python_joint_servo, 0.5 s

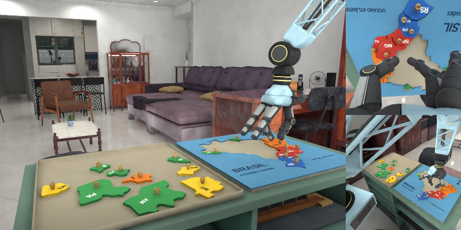R joints 68 49 40 113 -46 37 -69, 545 -344 75, 1 6 -100, 34 94 6, 20, tips 0 -23 175, 30 118 163, 0 20 178, -30 118 163. Torso joints 536. Base. Camera 102 550 326, 73 -66 -19, -67 -74 -1
arm.servo_j([1.186, 0.855, 0.697, 1.971, -0.810, 0.645, -1.198])
arm.gripper.move(0.020)
arm.move_thumb(0.000, -0.023, 0.175)
arm.move_index(0.030, 0.118, 0.163)
arm.move_middle(0.000, 0.020, 0.178)
arm.move_ring(-0.030, 0.118, 0.163)
torso.move(0.536)
base.move(0.000, 0.000, 0.000)

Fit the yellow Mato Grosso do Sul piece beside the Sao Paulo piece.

arm.servo_j([0.893, 0.772, 0.576, 2.056, -0.735, 0.508, -0.645])
arm.move_index(0.030, 0.125, 0.157)
arm.move_ring(-0.030, 0.125, 0.157)
base.move(0.000, 0.000, -0.001)
